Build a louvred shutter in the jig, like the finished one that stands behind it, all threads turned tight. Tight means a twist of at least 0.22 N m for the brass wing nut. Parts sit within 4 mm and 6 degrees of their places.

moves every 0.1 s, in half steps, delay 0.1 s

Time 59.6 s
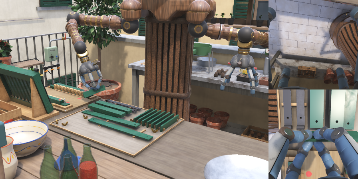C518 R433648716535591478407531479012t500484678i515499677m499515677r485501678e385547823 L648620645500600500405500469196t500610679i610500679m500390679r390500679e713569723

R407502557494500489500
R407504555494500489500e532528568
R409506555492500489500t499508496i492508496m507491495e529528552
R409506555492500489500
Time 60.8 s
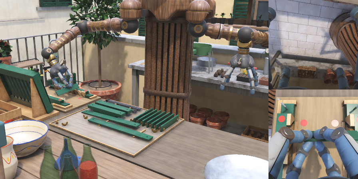C518 R384657745555577467417548473012t500484678i515499677m499516677r485502678e398565850 L647620645500600500405500469196t500610679i610500679m500390679r390500679e713568723

hold
hold
hold
hold
R504500499
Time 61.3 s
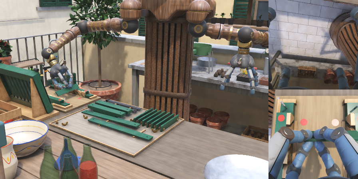C518 R384657746554577467416548473012t500484678i515499677m499516677r485502678e398564850 L647620645500600500405500469196t500610679i610500679m500390679r390500679e713568723

hold
hold
hold
R506500501
R510502499
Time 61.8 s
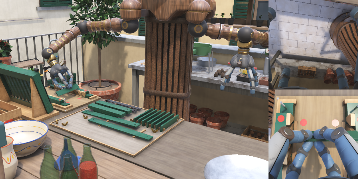C518 R384657745554577468416548473012t500484678i515499677m499516677r485502678e398565850 L647620645500600500405500469196t500610679i610500679m500390679r390500679e713568723

R510506497
R510510497500500502500
R505508495
R501504494
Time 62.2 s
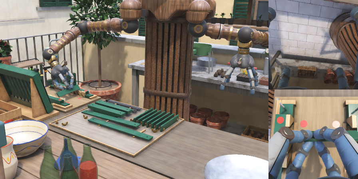C518 R386659744554578468416547473012t500484678i515499677m499516677r485502678e398565850 L647620645500600500405500469196t500610679i610500679m500390679r390500679e713568723

R503504495496504503500e500492502
R510510497492506503500e503486508
R514514498494504503500e503494506
R518518496496502503500e503502504
